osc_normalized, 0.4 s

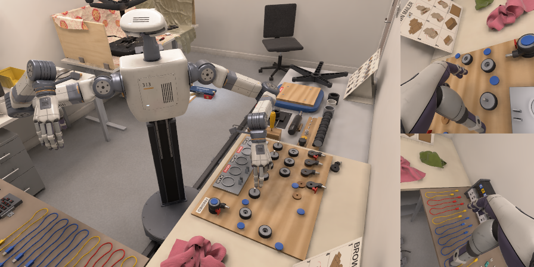R 379 -364 416, 0 0 -100, 100 0 0, 96, tips 15 -12 123, 21 106 124, 4 106 125, -13 107 122, -28 104 102. L 480 321 127, 0 0 -100, -97 23 0, 96, tips 15 12 123, 23 -106 124, 6 -106 125, -10 -40 66, -21 -39 60. Base. Camera 1268 -71 959, -80 17 -58, 25 97 -5

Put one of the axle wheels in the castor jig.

[0.000, 0.000, 0.000, 0.000, 0.000, 0.000, -1.00, 0.000, 0.000, 0.000, 0.000, 0.000, 0.000, 0.000, 0.000, 0.000, 0.000, 0.000, 0.000, 0.000, 0.000, 0.000, 0.005, 0.006, -0.087, 0.000, -0.002, -0.138, -0.54, 0.001, -0.101, 0.010, 0.005, 0.107, 0.006, 0.003, 0.092, 0.001, 0.000, 0.000, 0.000, 0.000, 0.000, 0.000, 0.000, 0.000, 0.000]
